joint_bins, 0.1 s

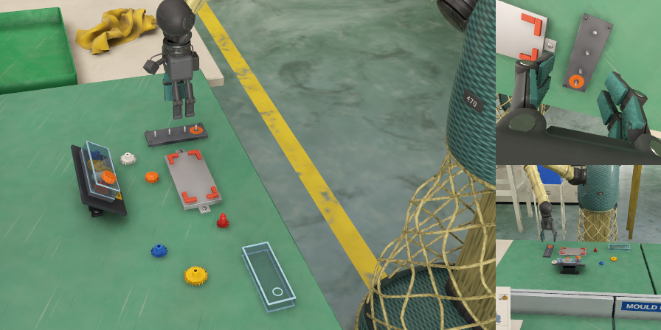R joints 134 40 19 101 -57 -52 30, 741 -391 107, -1 0 -100, -3 -100 0, 72. Torso joints 666. Base. Camera 1098 850 961, -32 -71 -63, -93 37 4

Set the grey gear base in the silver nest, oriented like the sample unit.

126 128 127 127 128 131 127 164 127 128 128 128
